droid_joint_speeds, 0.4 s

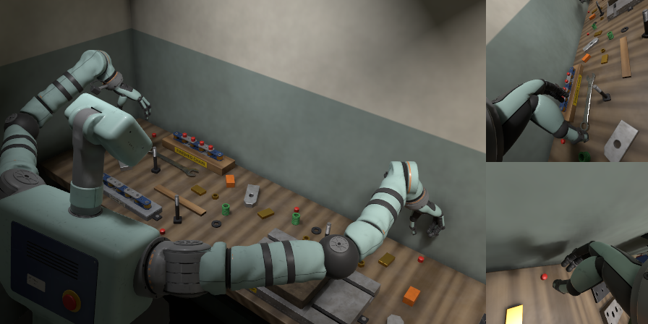R joints 76 81 -44 56 85 -95 81, 608 -630 103, 0 2 -100, 50 -87 -1, 27, tips 13 20 104, 18 59 105, 3 59 105. L joints 82 69 -33 76 133 -103 4, 614 292 173, 0 0 -100, -57 82 0, 69, tips 12 1 104, 18 -81 105, 3 -80 105. Torso joints 146. Base. Camera -497 -643 942, 75 37 -55, 46 -89 4

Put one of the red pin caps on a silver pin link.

[-0.19, -0.14, -0.05, -0.17, -0.19, 0.27, 0.12, 0.66, 0.000, 0.000, 0.000, 0.000, 0.000, 0.000, 0.000, 0.000, 0.000, 0.00, 0.00, 0.00, 0.01, 0.00, 0.00, 0.00, 0.13, 0.000, 0.000, 0.000, 0.000, 0.000, 0.000, 0.000, 0.000, 0.000, 0.000, 0.000, 0.000, 0.000]
